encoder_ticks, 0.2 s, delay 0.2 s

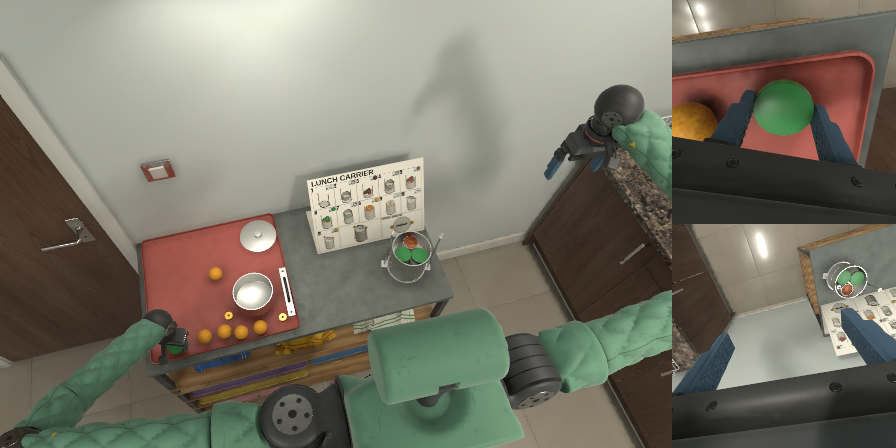R joints 169 83 -132 121 -63 116 -139, 473 -508 695, 0 0 -100, 0 100 0, 110. L joints 78 86 -119 114 69 -53 17, 488 584 29, 1 0 -100, 31 95 0, 57. Torso joints 878. Base. Camera -71 227 1611, 49 -14 -86, -23 -97 3
3968,2988,548,3426,1335,3369,471,110,2935,3025,697,3342,2836,1442,2240,57,878,0,0,2048

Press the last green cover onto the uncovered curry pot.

3968,2988,548,3425,1335,3369,471,110,2968,3066,758,3413,2864,1344,2240,49,878,0,0,2048
